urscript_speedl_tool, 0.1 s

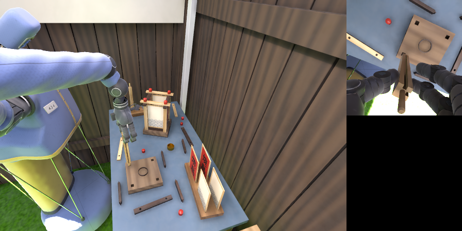R -201 592 611, 0 100 0, 61 0 -80, 20, tips 0 -20 177, 15 29 178, -15 16 178. Base. Camera 1626, 3 60 80, 100 -5 0

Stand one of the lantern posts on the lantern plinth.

speedl(in_tool([0.000, 0.000, 0.000, 0.00, 0.00, 0.00]), a=5)
rq_move(246)
set_thumb([0.000, 0.000, 0.000])
set_index([0.000, 0.000, 0.000])
set_middle([0.000, 0.000, 0.000])
set_base([0.000, 0.000, 0.00])
